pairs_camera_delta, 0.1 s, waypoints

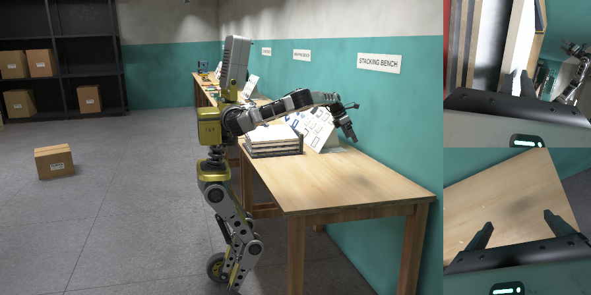R 629 -48 1663, 49 86 17, -6 22 -97, 107. L 299 -140 2259, 46 67 -59, 4 -68 -74, 16. Base. Camera 700, -4 -95 -30

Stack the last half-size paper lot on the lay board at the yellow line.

R: position x=+0 y=+0 z=+0 | L: position x=+5 y=+15 z=+6 rotation rx=-0.2 ry=+0.1 rz=-0.2 grip=-15 | base forward=+0 left=+0 turn_left=+0.0
